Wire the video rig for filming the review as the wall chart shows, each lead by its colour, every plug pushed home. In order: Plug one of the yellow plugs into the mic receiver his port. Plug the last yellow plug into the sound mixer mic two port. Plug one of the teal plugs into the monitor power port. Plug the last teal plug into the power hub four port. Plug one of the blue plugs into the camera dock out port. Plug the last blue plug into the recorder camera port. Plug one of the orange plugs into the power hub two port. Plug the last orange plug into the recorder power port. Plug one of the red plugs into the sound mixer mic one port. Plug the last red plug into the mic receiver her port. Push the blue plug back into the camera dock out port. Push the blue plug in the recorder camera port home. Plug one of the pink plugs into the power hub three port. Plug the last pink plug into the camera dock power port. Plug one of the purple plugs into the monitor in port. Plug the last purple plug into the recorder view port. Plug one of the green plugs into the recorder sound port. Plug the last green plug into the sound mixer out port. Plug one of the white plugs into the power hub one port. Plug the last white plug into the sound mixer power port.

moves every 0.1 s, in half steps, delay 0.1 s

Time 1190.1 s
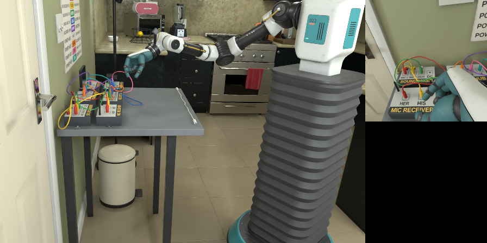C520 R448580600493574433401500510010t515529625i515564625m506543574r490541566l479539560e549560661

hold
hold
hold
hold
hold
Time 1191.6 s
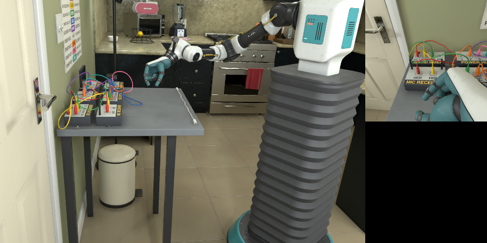C520 R473587596499575434400500501010t515529625i515564625m506543574r490541566l479539560e559559679

R616528480500486500500
R613528480500486500500
R613528480500488497500
R611530481500488497500
R606540480502488499500
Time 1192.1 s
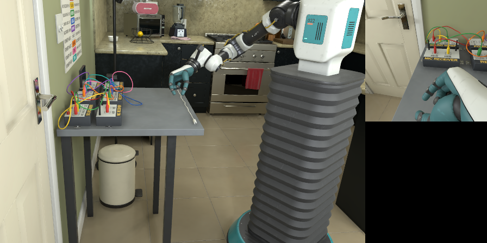C520 R501594592506575434400500491010t515529625i515564625m506543574r490541566l479539560e570556690

R592550483500488500500
R566564488500492500500
R538574491500494500500
R518568494
R505554496
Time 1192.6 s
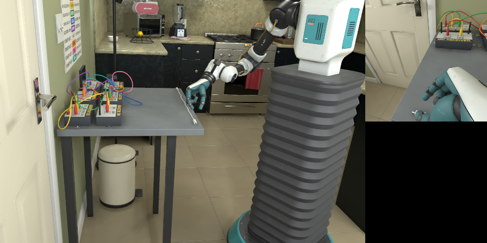C520 R519610589510575435401500484010t515529625i515564625m506543574r490541566l479539560e590572686

R500530497
hold
hold
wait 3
R498498497
hold
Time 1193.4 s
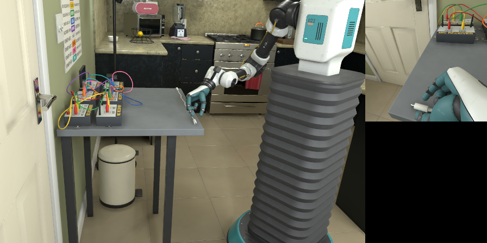C520 R519615589510575435401500484010t515529625i515564625m506543574r490541566l479539560e595576681

hold
R499498498
hold
hold
R498510494
R493520490
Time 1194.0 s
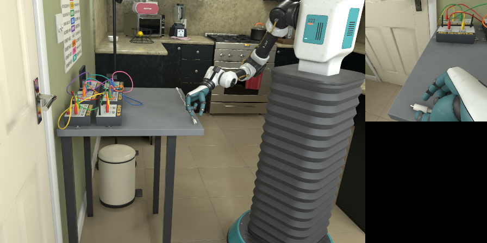C520 R518615589510575435401500484010t515529625i515564625m506543574r490541566l479539560e595576681

R493524490502500499500
R496518491
R499514496
R500510497
R502510499
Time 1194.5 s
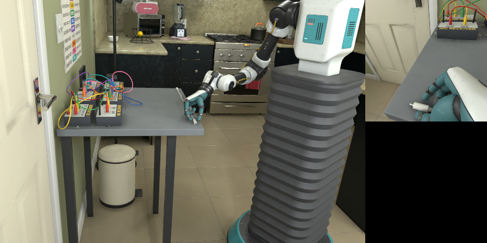C520 R517620587511576436401500484010t515529625i515564625m506543574r490541566l479539560e596580677

R502510499
hold
hold
Rt499505500i500496500
hold
Rt498505500i500495500
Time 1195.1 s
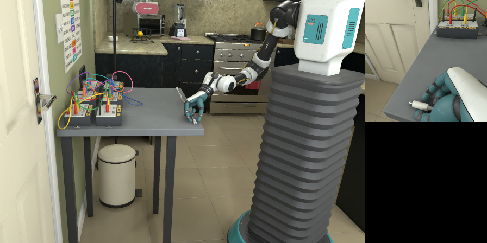C520 R517621587511576435401500484009t516530625i516564625m506543574r490541566l479539560e597580676

Rt498505500i500494500
Rt498505500i500494500
Rt498506500i500494500
Rt499504499i501496499
Rt499508497i501492497m500500498r500500498l500500498
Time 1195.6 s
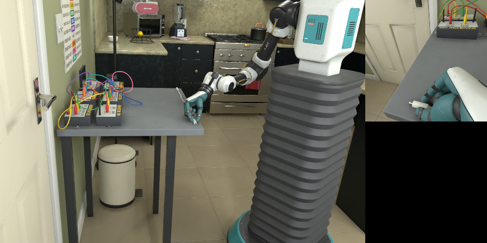C520 R517621587510575435401500484001t516535626i516559627m506543575r490541566l479539560e597580676

Rt500511496i502489496m500500497r500500497
Rt499510496m500500497l501500497
Rt499512496i502488496m500500497r500500497
Rm500500497r500500497l501501498
R502500499m500500497l500500498
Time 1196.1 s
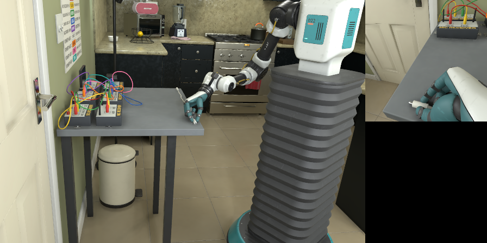C520 R517621587511576435401500484000t517536625i516557626m506543571r490540563l479539557e597580676

R502498499m500500497r500500497l500500498
R502496499
Rm500500497r500501497l500501498
Rt500508498i501491498m500500497l500501498
Rt500506498i501494498m500501498r499501499
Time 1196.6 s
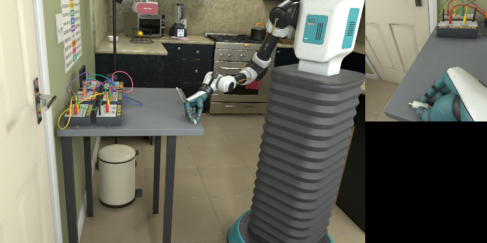C520 R517621588511576436401500484000t516536625i516557626m506544566r491541558l479540553e597580676

Rm500501500r499501501l500500501
Rm500500502
R503498488r500500502
R505498471
R508498454
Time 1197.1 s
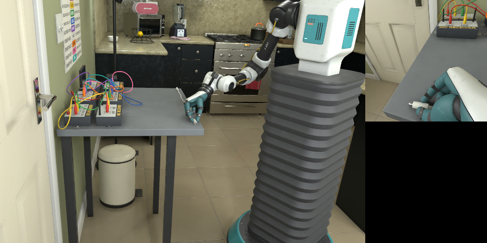C520 R517621587511576436401500484000t516536625i516558626m506544567r490542559l478541554e597581676

R509496448
R507496447
R507498450t501506499m500500501r500500501l501500501
R508498451498500501500
R509498453
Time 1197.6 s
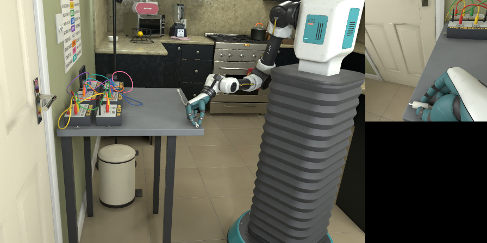C520 R519621576511576436401500484000t516536625i516558626m506544567r490541560l478541554e602588661

R507500460
R506500468
R504500479
hold
hold
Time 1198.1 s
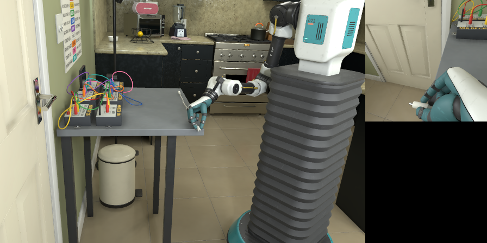C520 R520621567510575435401500484000t516536625i516558626m506544568r490541561l479541555e605592649

hold
hold
hold
R502500499
R501500502
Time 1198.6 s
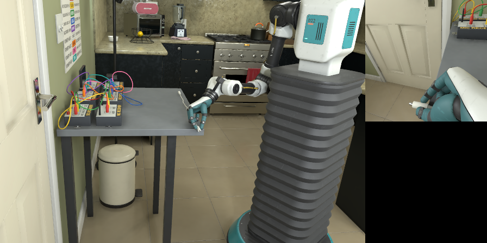C520 R520621567510575435401500484000t516536625i516558626m506544568r490541561l479541555e605592649

hold
hold
hold
hold
R501500502t501507498
Rt501508498i501492498r500500499
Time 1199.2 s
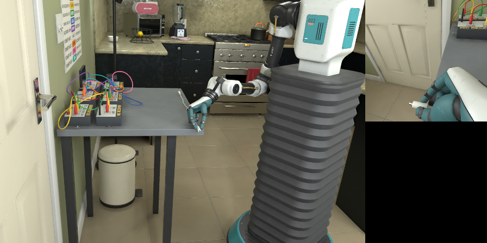C520 R520622567510575435401500484000t517536625i516558626m506544568r490541561l479541555e605592650

Rt501509497m500500499l500500499
Rt500510497i501490497m500500498r500501498l500500498
Rt500510497m500500497r500501498
Rt500511497i502488496m500500497r500501497l500501498
Rt500506498i501493498m500500499r500500499l500500499
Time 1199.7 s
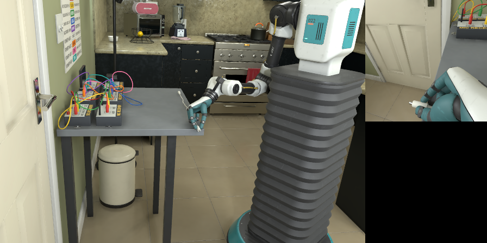C520 R520622567510575435401500484000t518537625i516558626m506544566r490542559l479541553e605592650

Rt500501500i500499500m500500501r500500501l500500501
Rt500498500i500502500m500500502
Rt500496500i500504500r500500501
Rt500496500i500504500
Ri499503500
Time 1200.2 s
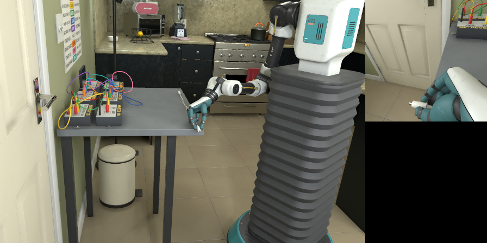C520 R520622568510575435401500484004t518534625i516561626m507544566r490542559l478541554e605592650

Rt499499499m500500502r500499503l501499502
Rt498500499i500499499m500501503r500499504l501499504
Rm500501504r500499504
Rt498500500m500500502r500499503l500499503
Rm500500502r500499503l500500502
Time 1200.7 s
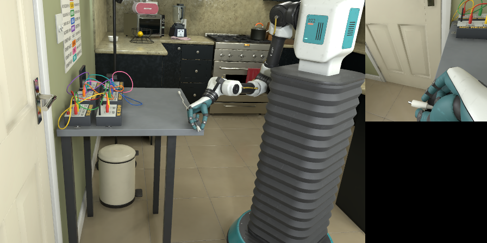C520 R520622567510575435401500484006t516532624i516562626m507545569r490541563l479540557e605592650

R500500497m500500502
Rl500500501
R502502499m500500502
hold
Rm500499501
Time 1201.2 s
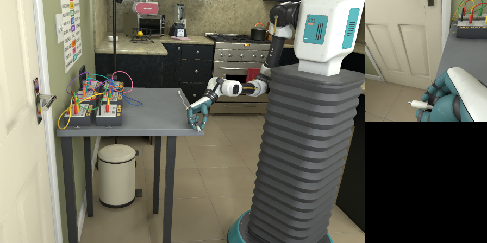C520 R521622567510575435401500484006t516532624i516562625m507544573r490540566l479539559e605592650

hold
Rt499500500m500499501
hold
Rt499503500i500497500
Rt499505500i500495500
R500498497i500495500
Rt499501500i500499500
Rt500506498i501493498m500500499
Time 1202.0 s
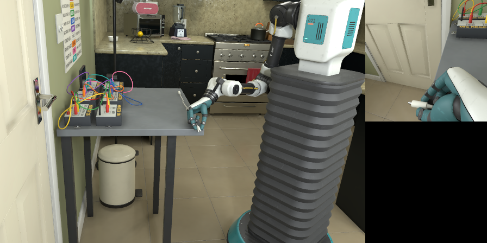C520 R520622567510575435401500484002t516534625i516559626m507544574r490540566l479539559e605592650

R499500498t501515495i503485495m500500497r500500497l500500497
Rt501518494i503483494l501500497
R500496497t500512496i502488496m500500497r500500497
R500492497t500509497i501492497m500500497r500500497l501501498
R500488497m500500497l500500498
